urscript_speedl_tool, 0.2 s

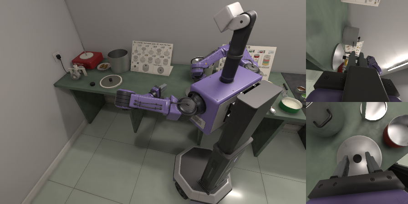R 334 756 981, 33 88 33, 71 0 -71, 50. L 45 730 931, 67 1 74, 0 -100 1, 13. Base. Camera 871, -4 69 72, 100 6 0

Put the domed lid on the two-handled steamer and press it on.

speedl(in_tool([0.000, -0.002, 0.003, 0.00, 0.00, 0.00]), a=5) # right
rq_move(119) # right
speedl(in_tool([0.000, 0.000, 0.000, 0.00, 0.00, 0.00]), a=5) # left
rq_move(221) # left
set_base([0.000, 0.000, 0.00])
